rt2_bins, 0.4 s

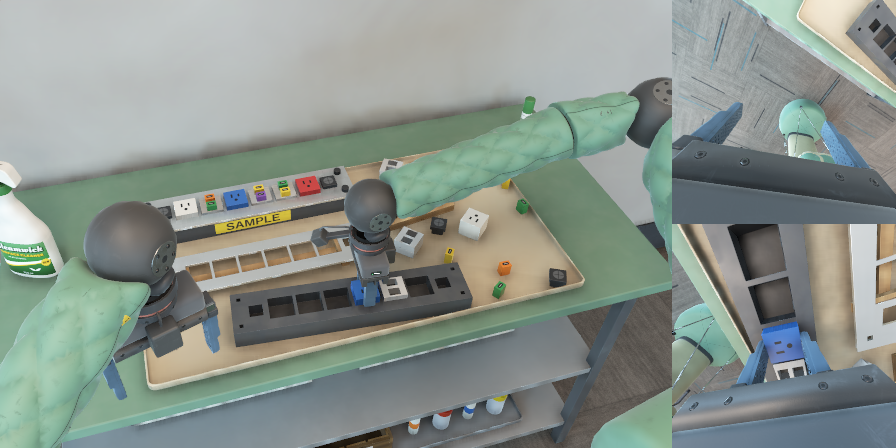R 676 -57 60, 0 0 -100, 93 -38 0, 44. L 544 345 313, 0 0 -100, 0 -100 0, 110. Camera 52 432 1004, 59 -40 -70, -55 -83 1

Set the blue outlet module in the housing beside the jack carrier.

0 128 128 128 128 128 128 125 128 128 128 128 128 128 0
